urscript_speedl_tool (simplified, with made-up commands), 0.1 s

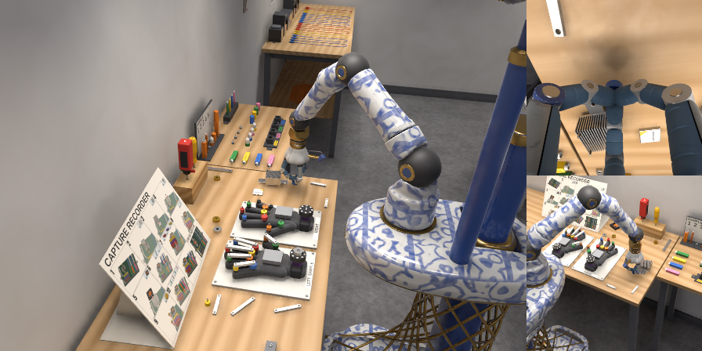R 144 973 1502, 0 100 0, -73 0 -69, 0, tips 0 -7 131, 6 4 132, -7 4 132. Base. Camera 1013, 1 54 84, 100 -3 0

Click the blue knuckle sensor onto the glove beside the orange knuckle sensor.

speedl(in_tool([0.073, 0.213, -0.057, 0.00, -0.01, 0.03]), a=5)
rq_move(250)
set_thumb([0.000, 0.000, 0.000])
set_index([0.000, 0.000, 0.000])
set_middle([0.000, 0.000, 0.000])
set_base([0.000, 0.000, 0.00])
